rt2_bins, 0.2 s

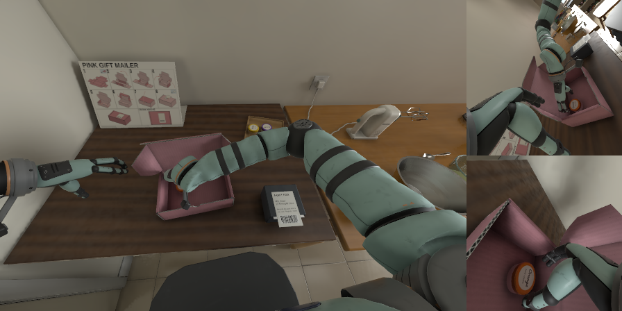R 456 109 67, 27 -15 -95, 48 88 0, 65, tips 13 1 104, 18 78 105, 3 78 105. L 389 249 231, 20 -8 -98, -48 86 -17, 81, tips 13 10 103, 17 -87 105, 3 -90 105. Base. Head -11 43. Camera 155 -14 580, 59 -14 -79, -19 -98 3

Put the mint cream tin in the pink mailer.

0 119 113 147 128 128 132 28 128 125 128 128 132 128 128 132 128 128 128 128 128 128 128 1 128 128 128 128 128 128 128 128 128 128 128 128 128 128
